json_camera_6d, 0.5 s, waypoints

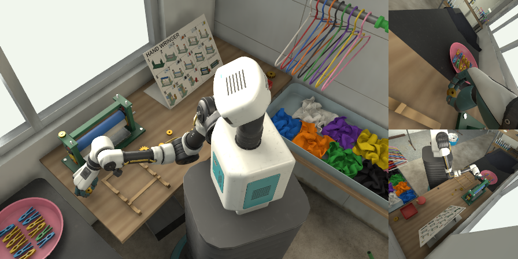R -417 241 1369, -13 53 84, -67 58 -46, 17, tips 16 32 124, 24 63 125, 5 66 125, -9 40 61, -21 39 55. Base. Camera 1255, 0 -62 -78
{"arm": {"position": [-0.417, 0.241, 1.369], "rotation": [0.735, 0.619, -0.276, -0.666, 0.583, -0.465], "gripper": 0.017, "thumb": [0.016, 0.032, 0.124], "index": [0.024, 0.063, 0.125], "middle": [0.005, 0.066, 0.125], "ring": [-0.009, 0.040, 0.061], "little": [-0.021, 0.039, 0.055]}, "base": [0.000, 0.000, 0.000]}

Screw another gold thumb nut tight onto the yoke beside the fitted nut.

{"arm": {"position": [-0.418, 0.226, 1.351], "rotation": [0.735, 0.619, -0.276, -0.666, 0.584, -0.465], "gripper": 0.002, "thumb": [0.017, 0.052, 0.116], "index": [0.022, 0.053, 0.122], "middle": [0.005, 0.053, 0.120], "ring": [-0.010, 0.042, 0.057], "little": [-0.021, 0.040, 0.052]}, "base": [0.000, 0.000, 0.000]}
